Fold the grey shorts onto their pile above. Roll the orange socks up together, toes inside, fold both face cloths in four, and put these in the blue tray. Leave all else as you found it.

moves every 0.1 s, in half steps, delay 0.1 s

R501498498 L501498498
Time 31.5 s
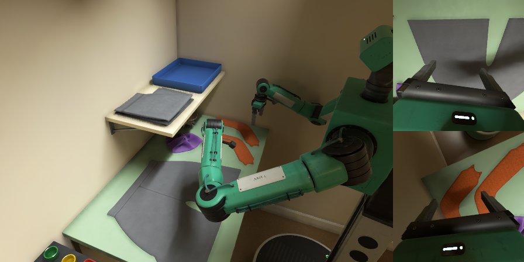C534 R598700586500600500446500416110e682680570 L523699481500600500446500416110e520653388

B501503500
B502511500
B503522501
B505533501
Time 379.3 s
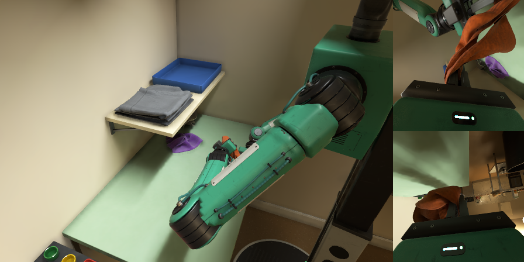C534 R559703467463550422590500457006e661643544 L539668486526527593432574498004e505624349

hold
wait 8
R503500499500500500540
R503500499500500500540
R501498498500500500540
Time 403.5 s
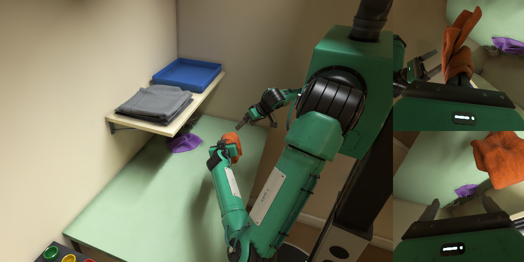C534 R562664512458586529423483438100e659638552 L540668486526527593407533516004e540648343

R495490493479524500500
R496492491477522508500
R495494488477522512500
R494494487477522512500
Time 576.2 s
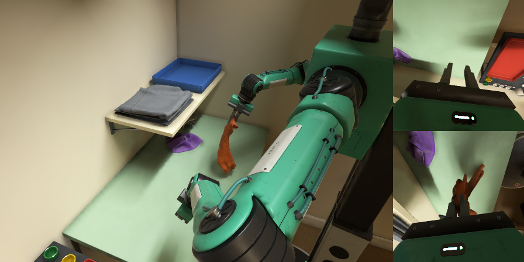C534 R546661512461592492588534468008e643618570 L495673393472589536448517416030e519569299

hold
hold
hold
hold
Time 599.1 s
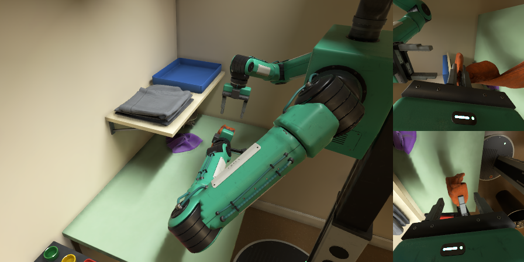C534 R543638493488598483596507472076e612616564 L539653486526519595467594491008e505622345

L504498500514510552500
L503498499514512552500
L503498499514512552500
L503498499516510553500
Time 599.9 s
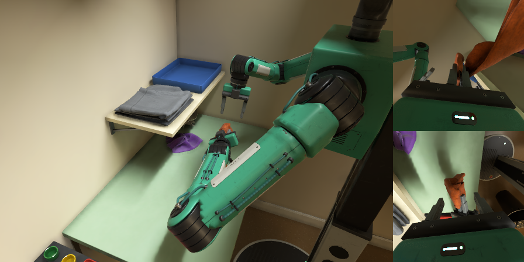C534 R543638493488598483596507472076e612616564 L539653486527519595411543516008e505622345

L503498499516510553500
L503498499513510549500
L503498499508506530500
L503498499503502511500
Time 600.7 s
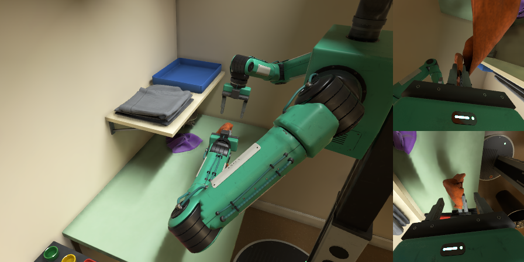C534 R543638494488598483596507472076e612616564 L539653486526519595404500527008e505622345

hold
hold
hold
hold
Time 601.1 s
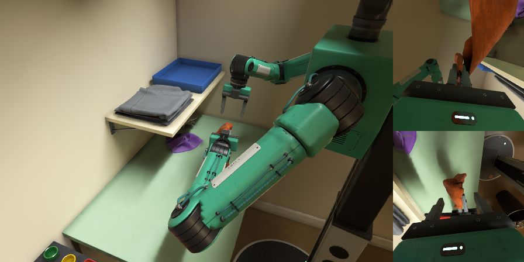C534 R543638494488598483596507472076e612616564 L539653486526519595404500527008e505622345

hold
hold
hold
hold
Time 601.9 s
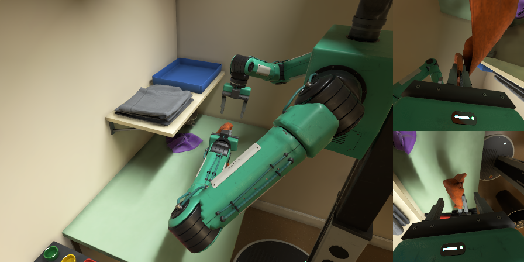C534 R543638494488598483596507472076e612616564 L539653486526519595404500527008e505622345

hold
hold
hold
hold
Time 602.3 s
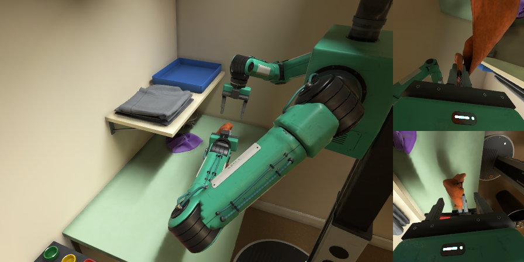C534 R543638494488598483596507472076e612616564 L539653486526519595404500527008e505622345

hold
hold
hold
hold
hold
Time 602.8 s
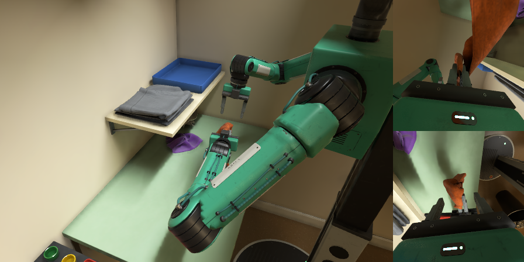C534 R543638494488598483596507472076e612616564 L539653486526519595404500527008e505622345

hold
hold
hold
hold
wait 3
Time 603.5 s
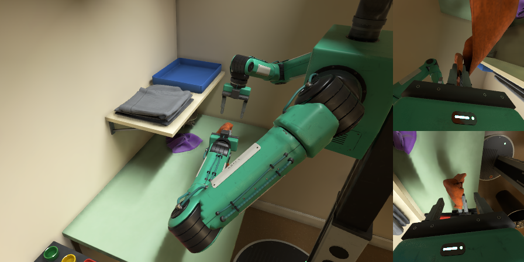C534 R543638494488598483596507472076e612616564 L539653486526519595404500527008e505622345

hold
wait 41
L503498499506504522500
L503498499512508544500
L503498499516510553500
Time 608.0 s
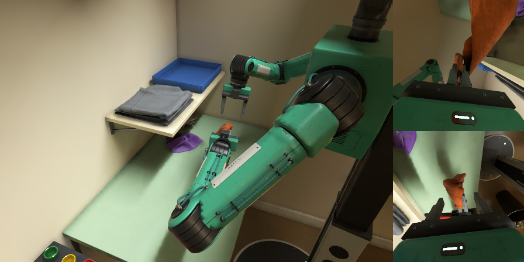C534 R543638494488598483596507472076e612616564 L539653486526519595404494528008e505622345

L503498499516512553500
L503500499514512552500
L503500499514510552500
L503498499516510553500
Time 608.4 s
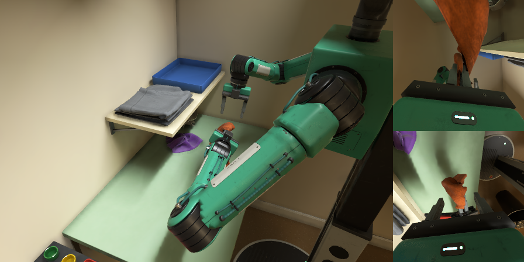C534 R543638494488598483596507472076e612616564 L540653486527519594416456533008e504622345

L503496499516510553500
L503498499514510552500
L503500499514510552500
L503498499514510552500
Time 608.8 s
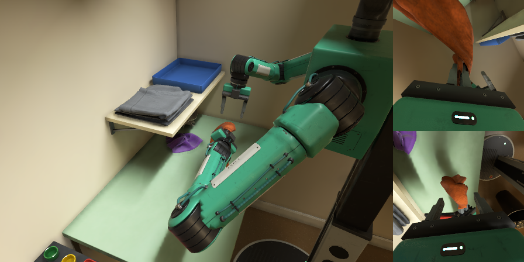C534 R543638494488598483596507472076e612616564 L540653486527519595442425531008e505622345

L503498499514510552500
L501498498514510552500
L501498498516510553500
L503498499516510553500
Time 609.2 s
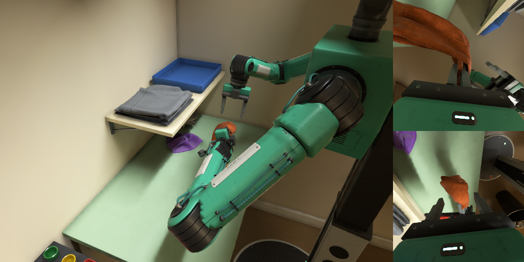C534 R543638494488598483596507472076e612616564 L540653486526519595477406525008e504622345

L503500499514510552500
L503498499514510552500
L502498501514512552500
L503498499514512552500
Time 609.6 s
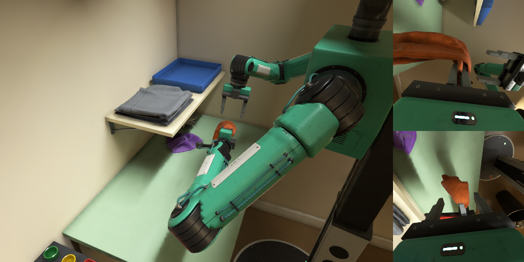C534 R543638494488598483596507472076e612616564 L540653485526519595516402515008e505622345

L503498499514510552500
L503498499516510553500
L503498499516510553500
L503500499515510550500
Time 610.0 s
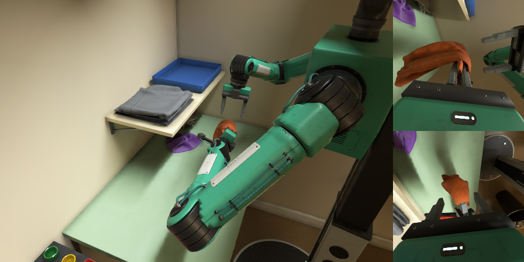C534 R543638494488598483596507472076e612616564 L540653486526519595553415502008e504621346

L503498499515510550500
L501498498514510552500
L501498498514510552500
L502498501514512552500
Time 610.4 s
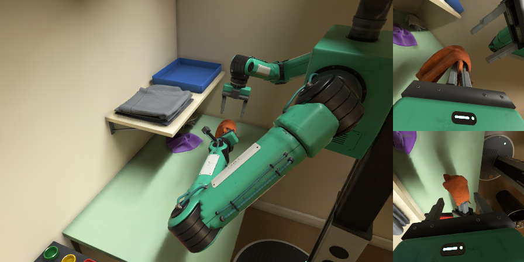C534 R543638494488598483596507472076e612616564 L540653485526519595580441489008e505622345

L502498501516512553500
L503498499516510553500
L504500498513508549500
L503498499508506530500
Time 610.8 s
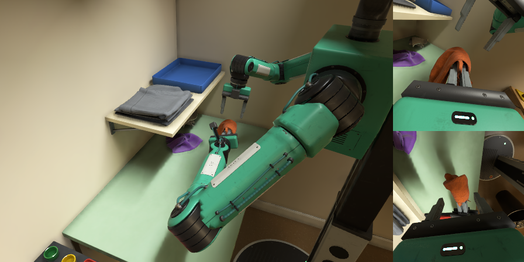C534 R543638494488598483596507472076e612616564 L539653486527519595595478478008e505622345

hold
hold
L503498499500500500500
hold
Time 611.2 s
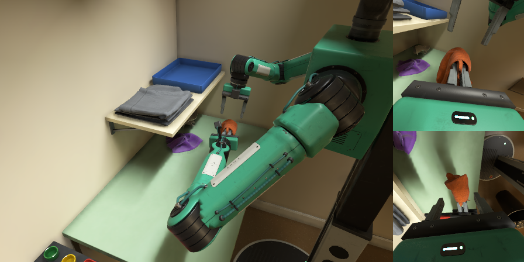C534 R543638494488598483596507472076e612616564 L539653486527519595596491475008e504622345

hold
hold
hold
hold
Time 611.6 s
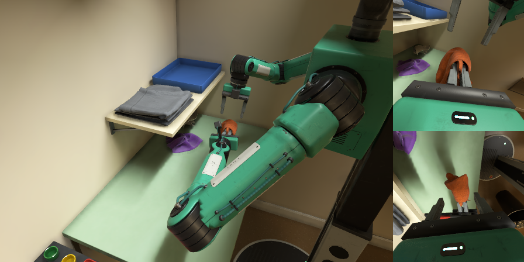C534 R543638494488598483596507472076e612616564 L540653486527519595596491475008e504621345

hold
hold
hold
hold
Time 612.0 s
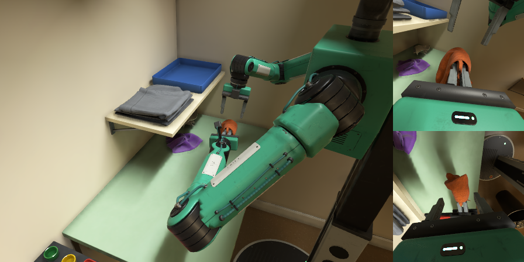C534 R543638494488598483596507472076e612616564 L539653486527519595596491475008e504621345

hold
hold
hold
hold
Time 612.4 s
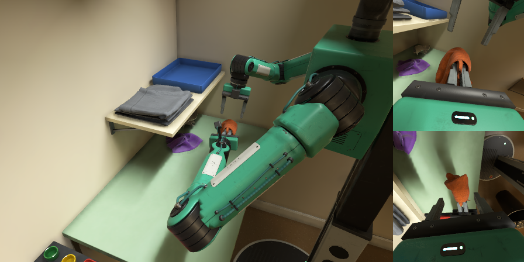C534 R543638494488598483596507472076e612616564 L539653486527519595596491475008e504621345

L503498499501500505500
L503498499507504520500
L503498499511508537500
L503500499511510545500
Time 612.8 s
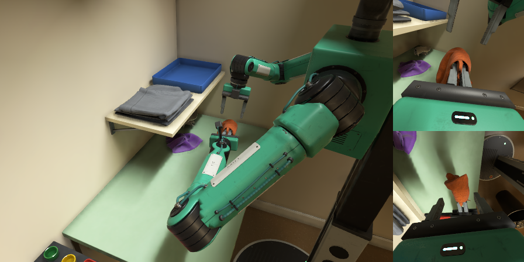C534 R543638494488598483596507472076e612616564 L539653486526519595596497474008e505622345

L503498499512510546500
L502498501514508547500
L503500499512508546500
L503496499512510546500
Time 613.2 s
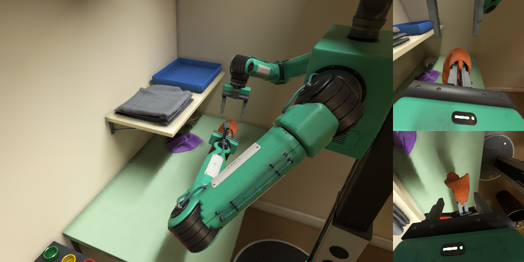C534 R543638494488598483596507472076e612616564 L539653486526519595590531469008e505622345

L503496499512510546500
L503500499512510546500
L503498499512510546500
L504498500512510546500e508512498
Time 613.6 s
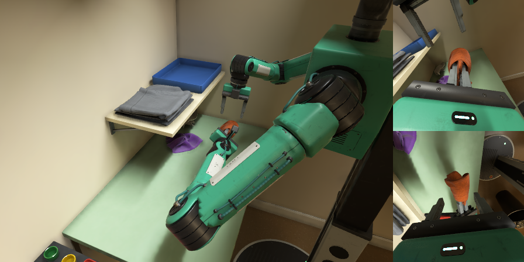C534 R543638494488598483596507472076e612616564 L539653486527519595571562468008e504621346

L503496499514508547500
L504498500512508546500
L504496500512508546500
L504496500512510546500
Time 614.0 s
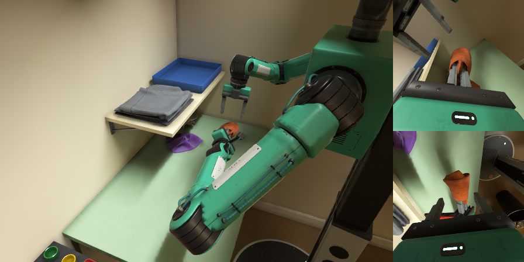C534 R543638494488598483596507472076e612616564 L539653485526519595543585471008e506623344

L504498500513510545500
L502498501512510546500
L503498499512508546500
L505496499512508546500
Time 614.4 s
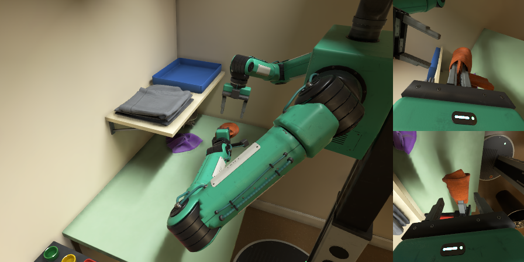C534 R543638494488598483596507472076e612616564 L539653486527519594510597478008e505622345

L505496499512510546500
L504498500512510546500
L502498501512510546500
L502498501513510545500
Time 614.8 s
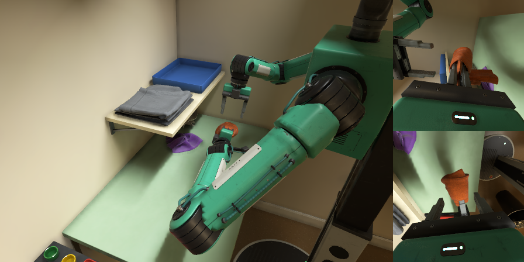C534 R543638493488598483596507472076e612616564 L540653485526519595476596487008e505623345

L503498499515510546500
L504500498514508547500
L503498499512508546500
L503498499512510546500
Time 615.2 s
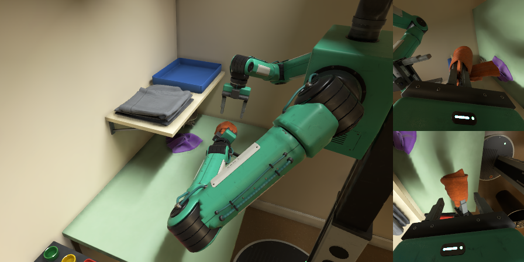C534 R543638494488598483596507472076e612616564 L539653486526518595444583499008e505622345

L503498499512510544500
L503498499507506527500
hold
hold
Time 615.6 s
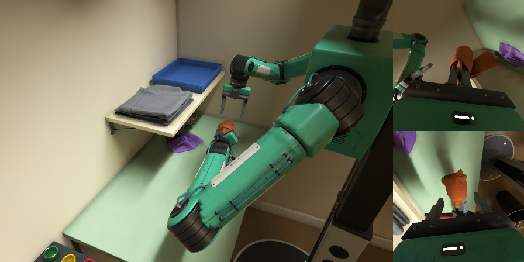C534 R543638494488598483596507472076e612616564 L540653486527519594423564509008e504622345

hold
hold
hold
hold
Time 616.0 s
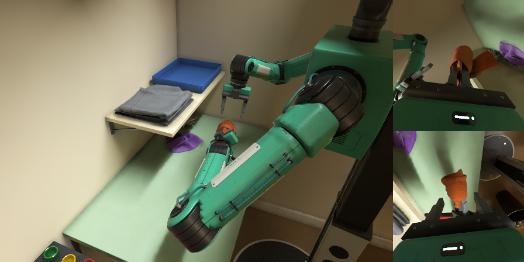C534 R543638494488598483596507472076e612616564 L540653485527519594423563509008e504622345

hold
hold
hold
hold
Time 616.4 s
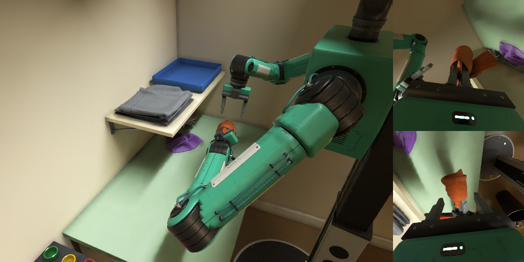C534 R543638494488598483596507472076e612616564 L539653486527519594423563509008e504622345

hold
hold
hold
hold
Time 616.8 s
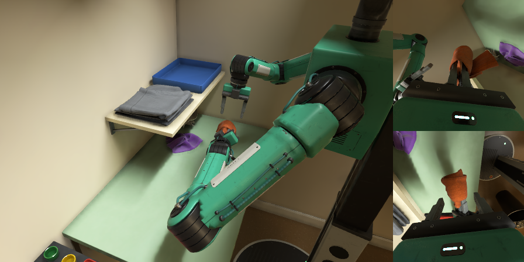C534 R543638494488598483596507472076e612616564 L540653486527519594423563509008e504622345

hold
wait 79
R498504499501500498533
R492512498500500496500
R486520496498500492500
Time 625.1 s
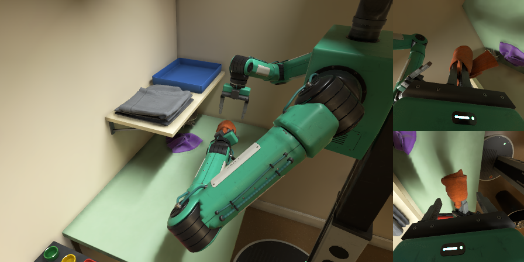C534 R542639493489598483596506472099e611616564 L540653486527519594423563509008e504622345

R483526497498498492500
R489532496499498495500
R495534493499500497500
R499536490499500497500
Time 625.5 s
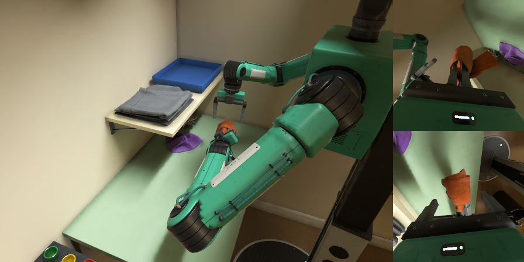C534 R539645493494598482596501473109e609618562 L539653486527519595423564509008e504622345

R501536491
R500536493
R500536493
R500536493
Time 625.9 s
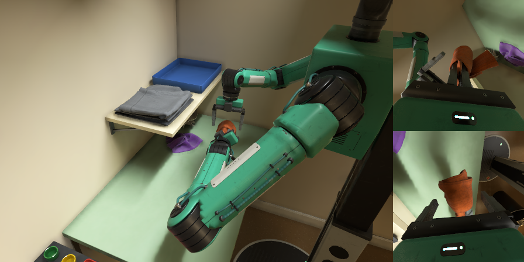C534 R538653491495598482596500473109e610621560 L540653485527519595423563509008e504622345

R501534494
R503528495
R503518495
R501508498
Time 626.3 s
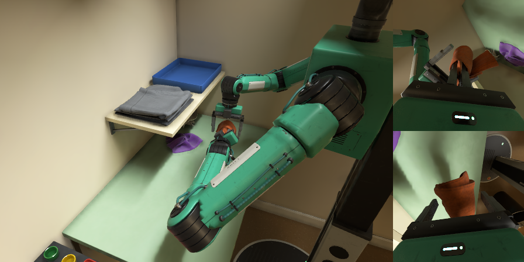C534 R538660490495598482596500473109e611624559 L539653485527519594423564509008e504622345

hold
R503498499
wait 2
R504498500499500502496
hold
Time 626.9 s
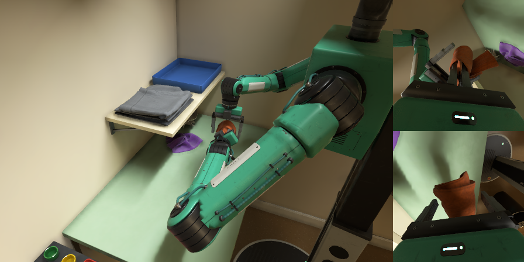C534 R538661490495598482596500473109e611625558 L539653485527519594423563509008e504622345

R505498499
R508498498500500500496
R508500498
R508500498500500500496
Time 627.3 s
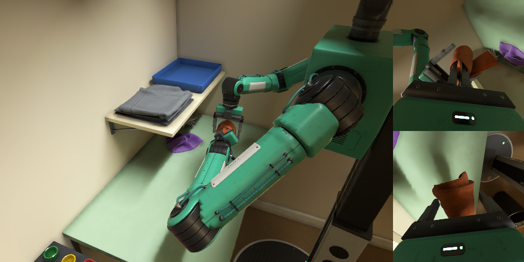C534 R539661489494598481596501473101e612625559 L539653486527519594423563509008e504622345

hold
R505498499500500500496
hold
R503498499500500500496
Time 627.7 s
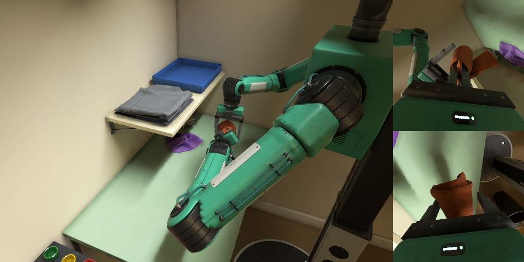C534 R540661489494598481596501473093e613625559 L540653485527519594423563509008e504622345

hold
R503498499500500500496
hold
R503498499500500500496
